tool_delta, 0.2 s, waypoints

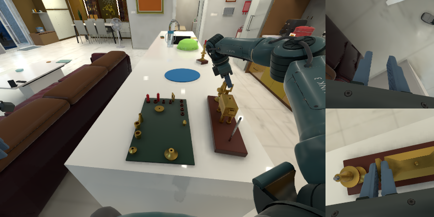R 328 297 571, 52 85 -9, -19 0 -98, 7. L -522 365 243, -1 100 -1, 59 0 -80, 27. Base. Head -22 38. Camera 487, 0 62 79, 100 0 0

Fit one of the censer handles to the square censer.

R497500504500500500493 L500500500500500500500 B500500500
